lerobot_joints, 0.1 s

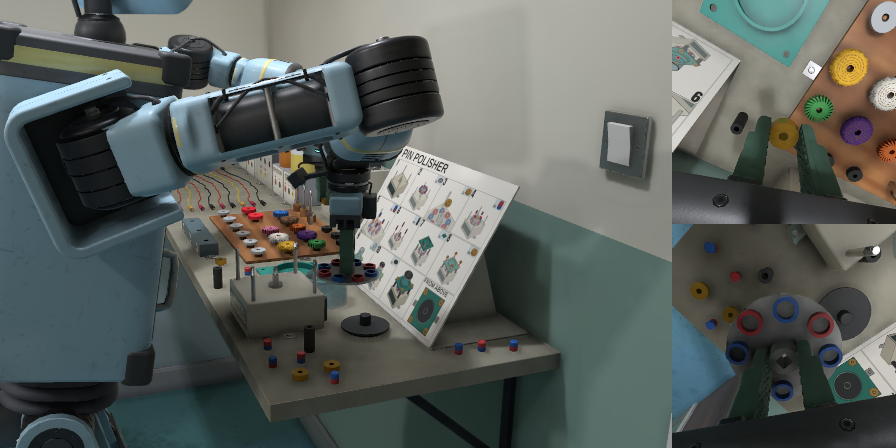R joints 118 27 -112 116 -81 71 -70, 372 -93 153, 0 0 -100, 45 90 0, 23. L joints 120 51 -123 89 104 -73 50, 501 357 147, 1 -1 -100, -30 95 -1, 24. Torso joints 508. Base. Camera -45 -1129 529, 34 90 -27, 93 -36 1
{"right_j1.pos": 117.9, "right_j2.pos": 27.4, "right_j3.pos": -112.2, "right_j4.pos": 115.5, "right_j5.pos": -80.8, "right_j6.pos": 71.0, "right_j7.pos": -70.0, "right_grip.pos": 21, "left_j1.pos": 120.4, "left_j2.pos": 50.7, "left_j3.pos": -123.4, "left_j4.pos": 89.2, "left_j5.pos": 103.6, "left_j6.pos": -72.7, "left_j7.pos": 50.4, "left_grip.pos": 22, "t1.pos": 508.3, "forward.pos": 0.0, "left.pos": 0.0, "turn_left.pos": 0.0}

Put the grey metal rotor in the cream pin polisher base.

{"right_j1.pos": 120.4, "right_j2.pos": 20.9, "right_j3.pos": -107.3, "right_j4.pos": 114.7, "right_j5.pos": -76.1, "right_j6.pos": 73.4, "right_j7.pos": -63.6, "right_grip.pos": 17, "left_j1.pos": 120.5, "left_j2.pos": 50.8, "left_j3.pos": -123.4, "left_j4.pos": 89.3, "left_j5.pos": 103.6, "left_j6.pos": -72.7, "left_j7.pos": 50.3, "left_grip.pos": 16, "t1.pos": 508.2, "forward.pos": -0.2, "left.pos": 0.1, "turn_left.pos": 0.0}
